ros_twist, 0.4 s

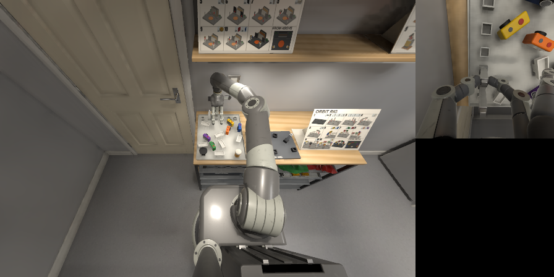R 788 81 83, -5 0 -100, -100 -2 5, 12, tips 0 -20 174, 30 120 161, 0 15 176, -30 119 161. Base. Camera 11 156 896, 55 -1 -84, -1 -100 0

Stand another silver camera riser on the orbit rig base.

twist: {linear: {x: 0.001, y: 0.001, z: 0.052}, angular: {x: 0.00, y: 0.00, z: 0.00}}
gripper: {position: 0.000}
thumb: {thumb_x: 0.000, thumb_y: 0.009, thumb_z: -0.002}
index: {index_x: 0.000, index_y: -0.019, index_z: 0.013}
middle: {middle_x: 0.000, middle_y: -0.008, middle_z: -0.003}
ring: {ring_x: 0.000, ring_y: -0.023, ring_z: 0.015}
cmd_vel: {linear: {x: 0.000, y: 0.000}, angular: {z: 0.000}}
